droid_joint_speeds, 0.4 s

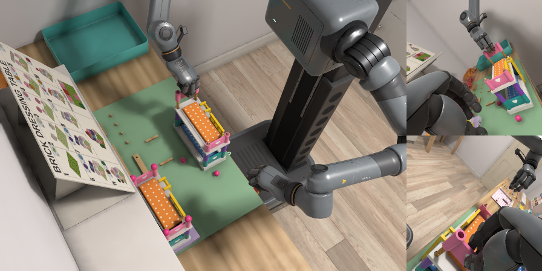R joints 90 71 -123 110 -28 33 76, 419 -103 225, 3 5 -100, -25 97 4, 0, tips 17 38 123, 24 57 124, 6 53 125, -13 42 57. L joints -24 56 18 122 110 -68 -63, 395 309 247, 12 -32 -94, -36 87 -34, 22, tips 17 -28 124, 25 -67 124, 6 -66 124, -13 -40 66. Torso joints 767. Base. Camera 860 647 1415, -29 -41 -86, -87 49 6

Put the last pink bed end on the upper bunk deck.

[-0.02, -0.03, 0.01, -0.02, 0.01, -0.01, -0.01, 1.00, -0.002, -0.003, 0.002, 0.000, 0.000, 0.000, 0.000, 0.000, 0.000, -0.001, 0.004, -0.004, 0.00, 0.00, 0.00, 0.00, 0.00, 0.00, 0.00, 0.77, 0.000, 0.000, 0.000, 0.000, 0.000, 0.000, 0.000, 0.000, 0.000, 0.000, 0.000, 0.000, 0.000, 0.000, 0.000, 0.000]
